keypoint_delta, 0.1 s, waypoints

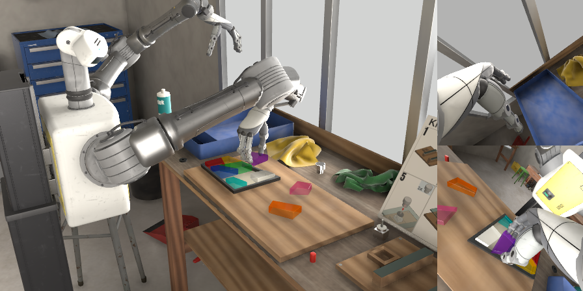R 90 602 1322, 1 100 1, -71 2 -70, 44, tips 13 19 134, 25 81 135, 7 77 136, -11 47 60. L 8 357 1744, 0 100 0, -90 0 -44, 104, tips 9 10 133, 25 -112 135, 6 -113 135, -11 -113 131. Camera 688, -2 39 92, 100 4 0

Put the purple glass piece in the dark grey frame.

R490514495497500480500499523t502520496i499490498m499490497r500500500 L500500500500500500500499500
